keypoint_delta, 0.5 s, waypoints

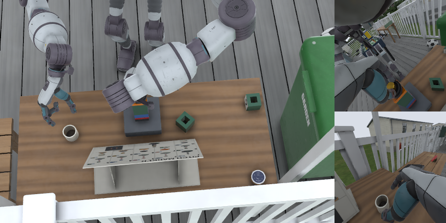R -430 1697 636, 34 81 -48, -82 0 -57, 48, tips 22 11 154, 21 105 154, 9 54 93. L -116 1516 659, 0 100 0, -18 0 -98, 19, tips 21 -38 153, 34 -77 154, 9 -78 153. Camera 1804, -1 93 36, 100 1 0

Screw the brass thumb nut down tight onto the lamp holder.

R501500500496500498504500503t500500499i500500500m500500500 L498500502489500500517500500t499502500i500498500m500497500
